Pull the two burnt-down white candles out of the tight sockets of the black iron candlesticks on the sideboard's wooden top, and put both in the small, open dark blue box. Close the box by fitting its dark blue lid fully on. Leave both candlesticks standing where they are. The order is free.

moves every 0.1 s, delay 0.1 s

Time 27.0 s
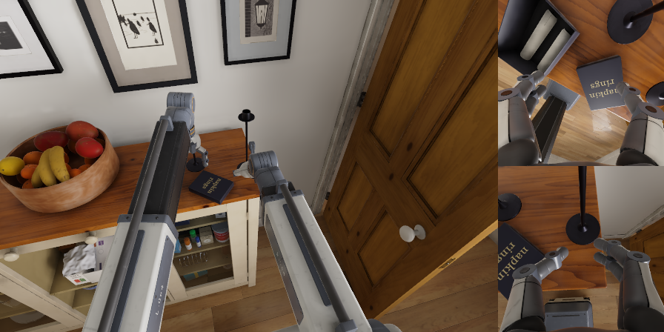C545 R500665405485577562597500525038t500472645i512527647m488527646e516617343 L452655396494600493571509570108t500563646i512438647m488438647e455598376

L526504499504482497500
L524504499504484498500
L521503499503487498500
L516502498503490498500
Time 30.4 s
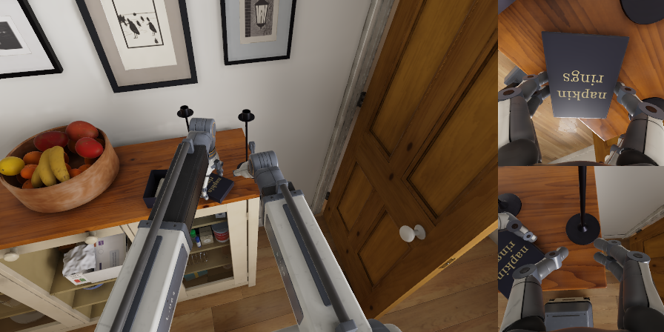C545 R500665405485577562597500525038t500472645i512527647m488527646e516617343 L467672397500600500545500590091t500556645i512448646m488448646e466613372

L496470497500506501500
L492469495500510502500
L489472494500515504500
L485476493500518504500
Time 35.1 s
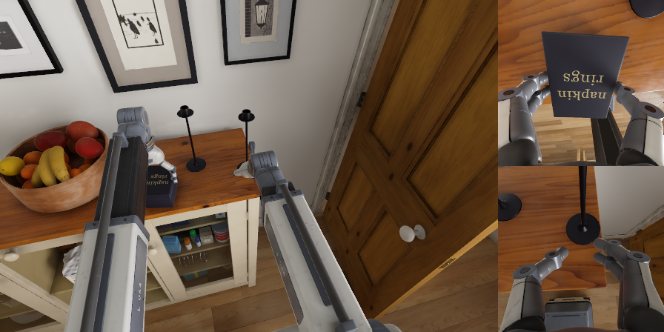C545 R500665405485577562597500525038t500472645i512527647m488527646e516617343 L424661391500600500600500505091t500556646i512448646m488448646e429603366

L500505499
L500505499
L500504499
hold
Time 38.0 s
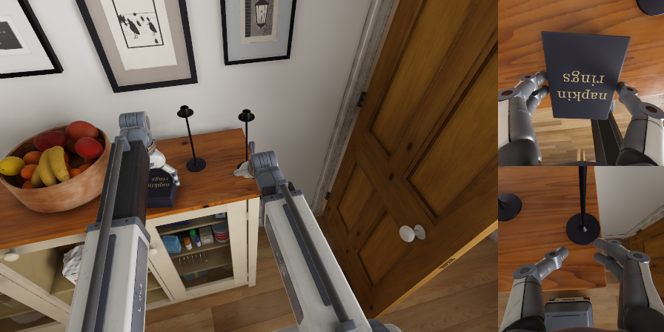C545 R500665405485577562597500525038t500472645i512527647m488527646e516617343 L424665391500600500600500505104t500563646i512442646m488442646e429605366

hold
Lm500499500
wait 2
L500495499
L501489499
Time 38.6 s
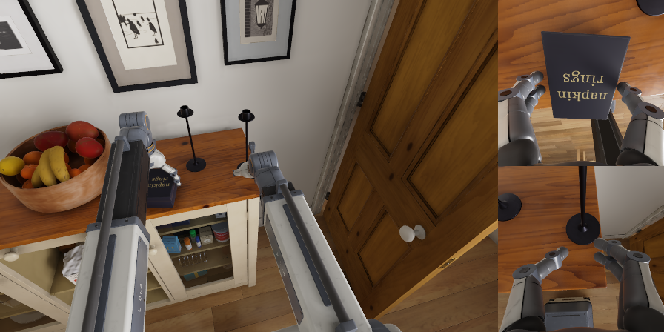C545 R500665405485577562597500525038t500472645i512527647m488527646e516617343 L424665391500600500600500505110t500565645i512437646m488437646e429605366

L501481498502500500500
L501474495505500501500
L502469490508500502500
L503468485512500503500
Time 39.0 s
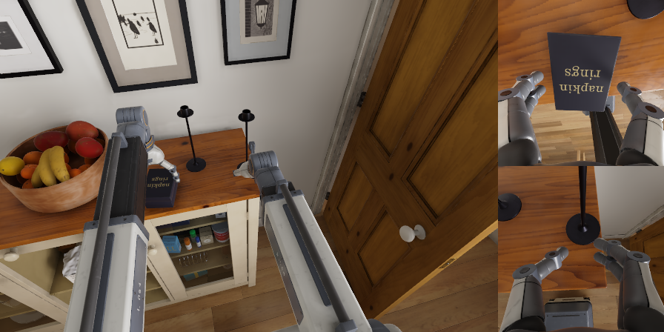C545 R500665405485577562597500525038t500472645i512527647m488527646e516617343 L424658390500600503600500505110t500565645i512437646m488437646e429600364

L504470483514500503500
L503473483515500502500
L503476486513500502500
L502481489510500502500
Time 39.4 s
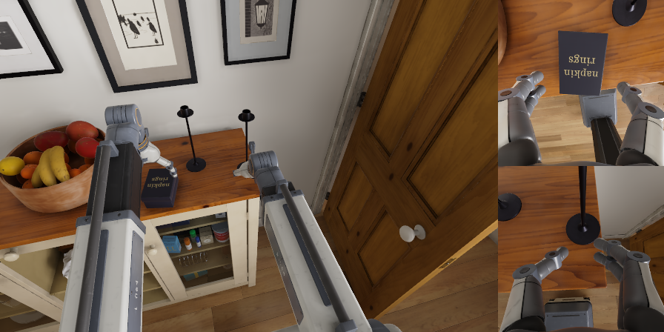C545 R500665405485577562597500525038t500472645i512527647m488527646e516617343 L425647385496598520600503505110t500565645i512437646m488437646e433592348

L501487492507500502500
L501493496
hold
hold
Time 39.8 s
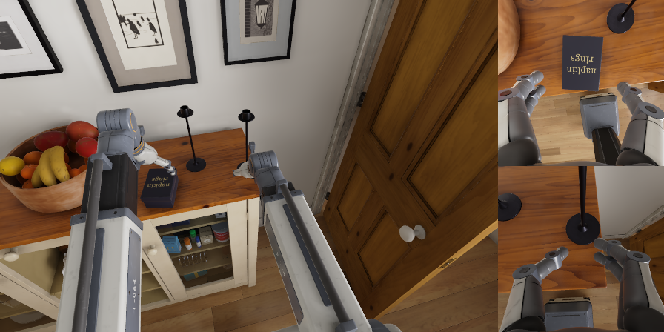C545 R500665405485577562597500525038t500472645i512527647m488527646e516617343 L426641382494595531600505506110t500565645i512437646m488437646e435590339

L500499499
hold
hold
hold
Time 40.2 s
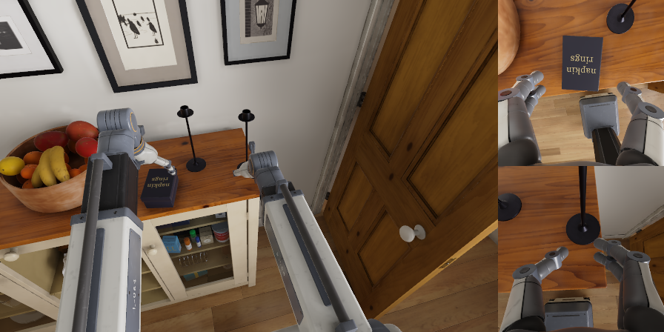C545 R500665405485577562597500525038t500472645i512527647m488527646e516617343 L426641382494595531600505506110t500565645i512437646m488437646e435589340

hold
hold
hold
hold
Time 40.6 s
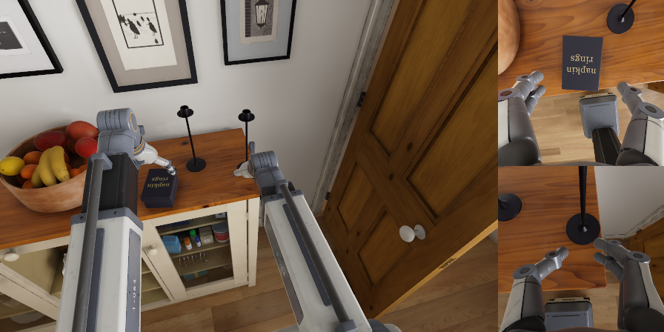C545 R500665405485577562597500525038t500472645i512527647m488527646e516617343 L426641382494595531600505506110t500565645i512437646m488437646e435589340

done
